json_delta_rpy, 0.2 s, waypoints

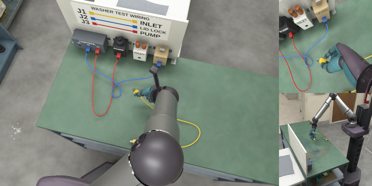R 541 -66 93, -11 76 -65, 66 -43 -62, 3, tips 15 33 124, 16 58 125, 7 45 63, -10 43 56, -22 42 51. Base. Camera 216 -147 987, 34 8 -94, 23 -97 0

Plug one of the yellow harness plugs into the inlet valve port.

{"arm": {"position": {"x": 47.2, "y": 11.8, "z": -1.0}, "rotation": {"roll": 10.4, "pitch": 16.2, "yaw": -18.8}, "grip": 0.00, "thumb": {"thumb_x": 0.6, "thumb_y": 10.4, "thumb_z": -2.9}, "index": {"index_x": 0.9, "index_y": -10.7, "index_z": -2.9}, "middle": {"middle_x": -0.1, "middle_y": 0.0, "middle_z": 0.5}, "ring": {"ring_x": -0.1, "ring_y": 0.2, "ring_z": -0.4}, "little": {"little_x": 0.8, "little_y": -0.1, "little_z": 1.2}}}
